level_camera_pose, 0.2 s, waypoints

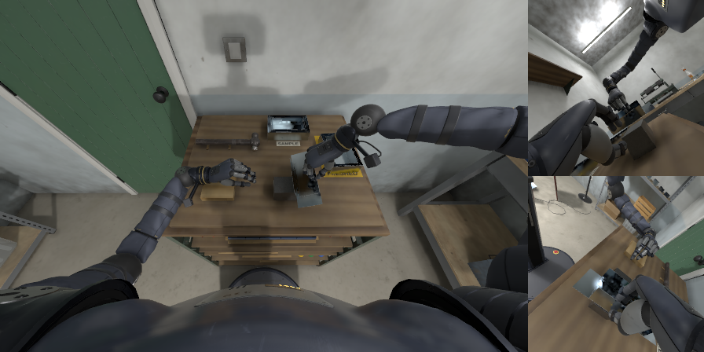R 173 482 323, 15 99 -1, -99 15 -6, 0, tips 15 41 122, 21 53 124, 5 53 123, -10 43 56, -22 42 51. L -50 516 325, 86 51 0, -51 86 0, 24, tips 15 -27 124, 23 -67 125, 7 -67 126, -10 -40 66, -21 -39 59. Base. Head 0 56. Camera 614, 0 83 56, 100 0 0
R543621331515599499401515494000t500500500i500500500m500500500r500500500l500500500 L488629331586551500449586500024t500500500i500500500m500500500r500500500l500500500 B500500500 E500500

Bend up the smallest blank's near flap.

R541615335514599504411514457000t505532483i498479489m500485491l501500500 L487629331586551500449586500024l500500499 E504496
